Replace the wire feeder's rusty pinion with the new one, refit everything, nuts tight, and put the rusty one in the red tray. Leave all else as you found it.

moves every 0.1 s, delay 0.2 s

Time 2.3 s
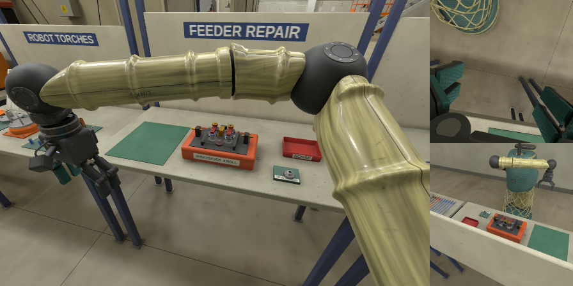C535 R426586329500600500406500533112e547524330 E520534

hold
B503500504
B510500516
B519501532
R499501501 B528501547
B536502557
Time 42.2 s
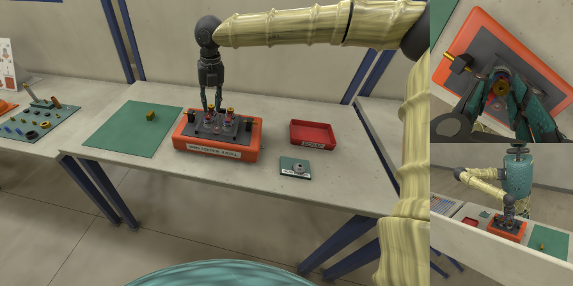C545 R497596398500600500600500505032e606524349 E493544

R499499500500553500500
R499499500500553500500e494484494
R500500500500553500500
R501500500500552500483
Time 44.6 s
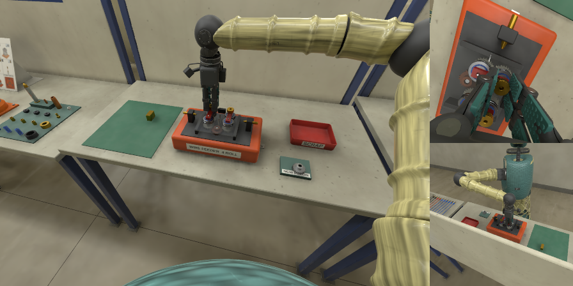C545 R497596398500600500502500600021e608534352 E493544

R500499500500447499500
R500499500500446499500e500513504
R500499500500446500500
R500499500500447500500
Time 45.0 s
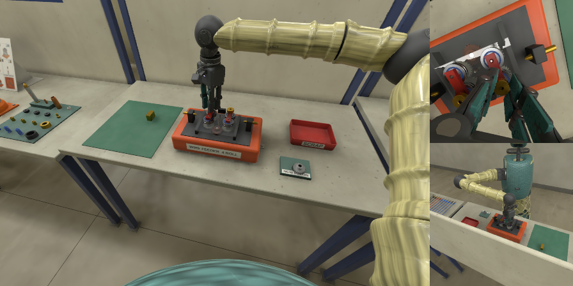C545 R497596398500600500430500572021e609539353 E493544

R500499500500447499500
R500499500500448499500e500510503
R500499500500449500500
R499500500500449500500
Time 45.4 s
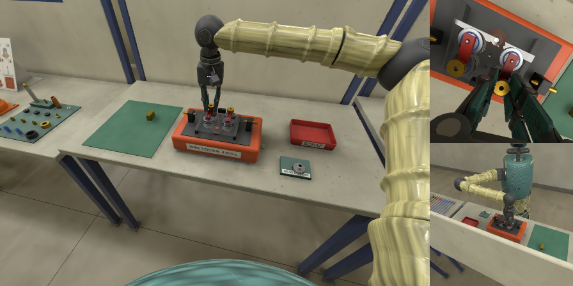C545 R497596398500600500400500500021e609544354 E493544

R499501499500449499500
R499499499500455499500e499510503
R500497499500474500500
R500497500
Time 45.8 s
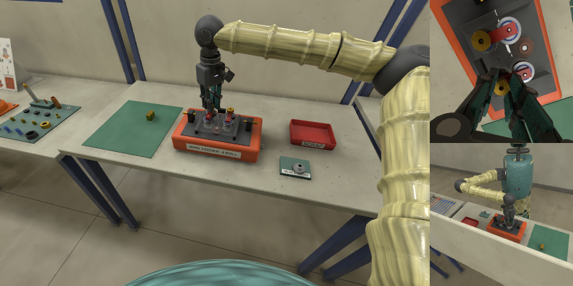C545 R497596398500600500427500432021e609548355 E493544

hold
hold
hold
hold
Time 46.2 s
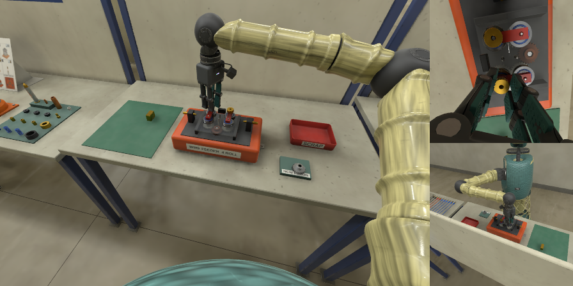C545 R497595398500600500437500422022e609550356 E493544

R500495499
R498489501500503500500
R488486510500519500500
R477488520500536500500
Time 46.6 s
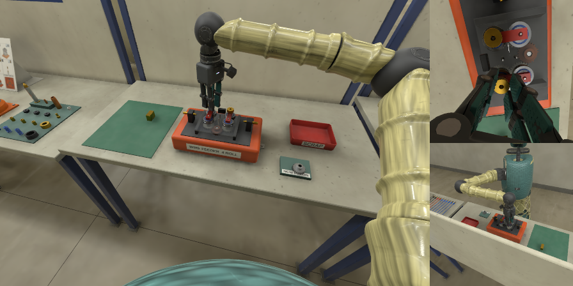C545 R497593398500600500437500422021e609549356 E493544

R468493528500545499500
R464497531501546500500
R462500533501546500500
R462502533501546500500e454496511
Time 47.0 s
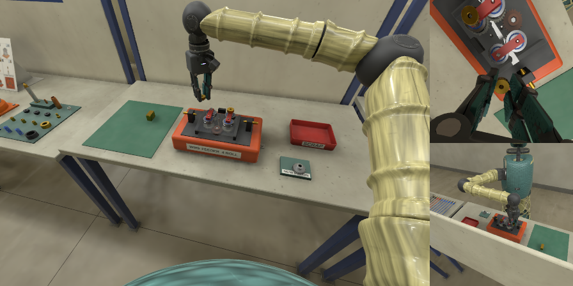C545 R484589409500600499404500473021e594543360 E493544

R463509532502546500500
R465517531502546500500
R468524529502546500500
R470530527502546501500
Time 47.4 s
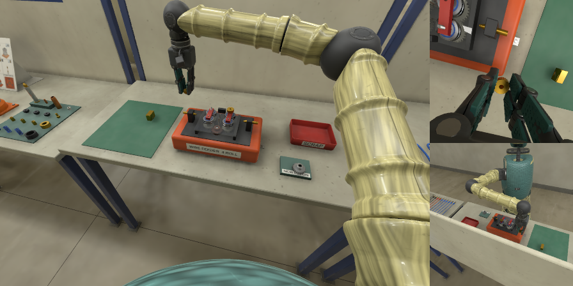C545 R470592421501600499406501533021e578541364 E493544

R471534525501547501500
R472535524501547501500
R474534522502546500500
R478533519502546500500
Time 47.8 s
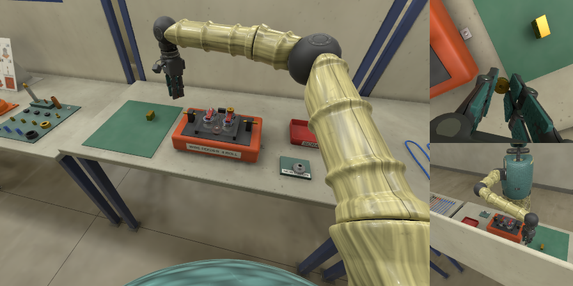C545 R457605432500600499449501586021e560545367 E493544

R486529513501546500500
R494526506501543501500
R499522502501527500500
R500518500
